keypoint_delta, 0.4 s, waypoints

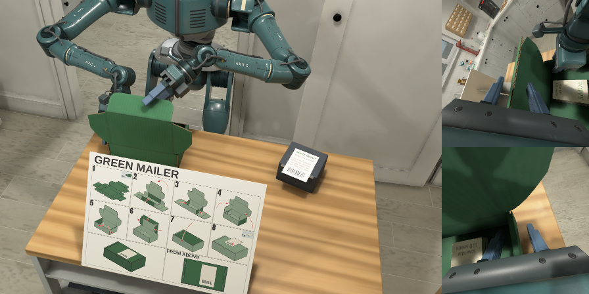R -283 977 998, -12 78 -61, -98 -1 19, 48. L -158 795 973, -71 46 -53, 12 83 55, 48. Base. Camera 1895, 4 70 71, 100 -5 0

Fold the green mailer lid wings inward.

R474416501528533567526537554 L540470506529524497541538478 B500500500
